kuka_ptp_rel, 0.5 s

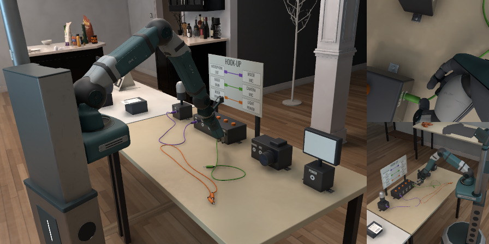R joints 8 54 99 3 123, 666 -68 61, 69 41 -60, -25 -64 -73, 10, tips 17 29 107, 18 65 108, 7 43 73. Torso joints 695. Base. Camera -491 -945 672, 68 65 -35, 67 -74 -6

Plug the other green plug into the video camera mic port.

PTP_REL {A1 0.45, A2 -2.09, A3 2.79, A4 -0.84, A5 0.09}
GRIP(9.7)
